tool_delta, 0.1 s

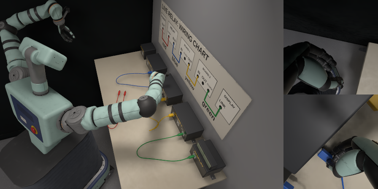R 70 873 832, -19 42 89, 11 91 -40, 5, tips 15 48 97, 18 68 106, 3 63 106. L -460 655 1036, 63 76 -14, 73 -65 -20, 24, tips 13 -21 105, 18 -58 105, 3 -58 106. Base. Camera 926, -1 76 65, 100 1 0

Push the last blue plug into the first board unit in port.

R501500500500500500495t503494505i500486499m500487499 L500500500t500500500m500499500 B500500500
